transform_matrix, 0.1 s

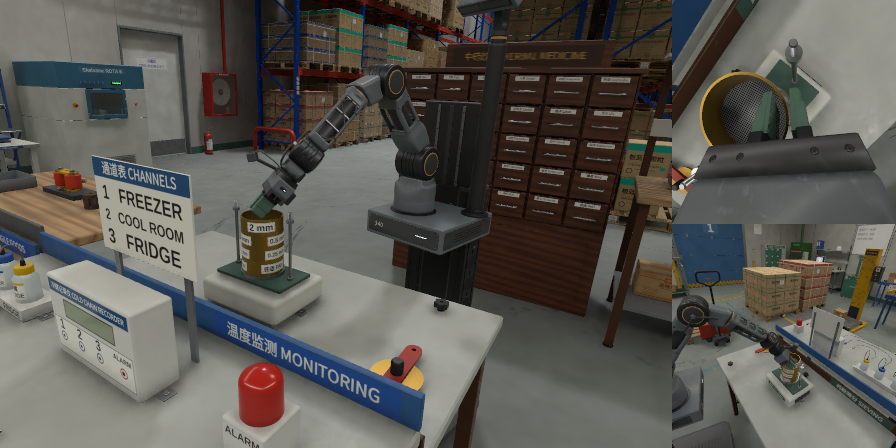R 643 -74 238, 57 -34 -75, -49 -87 2, 17. Base. Camera 1231 817 546, -67 -68 -31, -72 69 3
matrix: 0.658 -0.487 0.575 0.643 -0.352 -0.873 -0.336 -0.074 0.665 0.019 -0.746 0.238; gripper: 0.017
base: 0.000 0.000 0.000

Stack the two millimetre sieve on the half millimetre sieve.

matrix: 0.658 -0.487 0.575 0.643 -0.353 -0.873 -0.335 -0.074 0.665 0.018 -0.747 0.238; gripper: 0.030
base: 0.000 0.000 0.001
